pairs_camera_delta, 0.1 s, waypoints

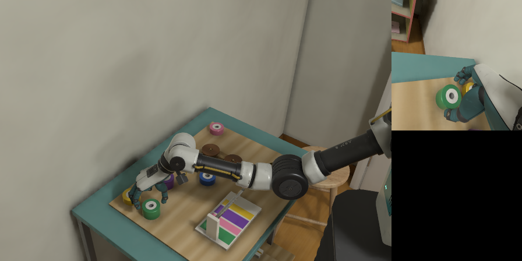R -141 224 1253, -1 79 62, -98 11 -17, 66, tips 15 7 124, 24 87 125, 6 88 125, -10 40 66, -21 39 59. Base. Camera 1021, 2 -78 -62

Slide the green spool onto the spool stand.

position x=+0 y=+13 z=+12 rotation rx=+0.1 ry=-0.2 rz=+0.0 grip=+1 thumb thumb_x=+0 thumb_y=-1 thumb_z=+0 index index_x=+0 index_y=+0 index_z=+0 middle middle_x=+0 middle_y=+0 middle_z=+0 ring ring_x=+0 ring_y=+0 ring_z=+0 little little_x=+0 little_y=+0 little_z=+0 | base forward=+0 left=+0 turn_left=+0.0
